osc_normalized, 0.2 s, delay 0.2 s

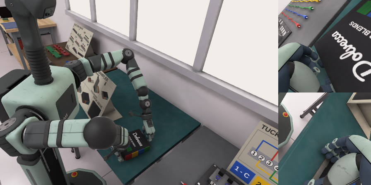R 341 0 882, 17 -9 -98, -58 79 -17, 57, tips 13 4 105, 18 74 105, 3 74 105, -10 75 103. L 471 138 880, -13 -11 -98, -61 79 0, 9, tips 14 -24 90, 15 -55 91, 5 -37 62, -8 -34 56. Base. Camera 486 -536 1689, -8 81 -59, 99 14 6

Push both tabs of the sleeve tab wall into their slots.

[0.001, 0.000, -0.004, 0.000, 0.000, 0.000, -0.43, 0.000, 0.000, 0.000, 0.000, 0.000, 0.000, 0.000, 0.000, 0.000, -0.001, 0.007, -0.007, 0.000, 0.000, 0.000, 0.000, 0.000, 0.000, 0.77, 0.007, 0.000, -0.002, 0.000, 0.000, 0.000, 0.000, 0.000, 0.000, 0.000, 0.000, 0.000, 0.000, 0.000, 0.000]
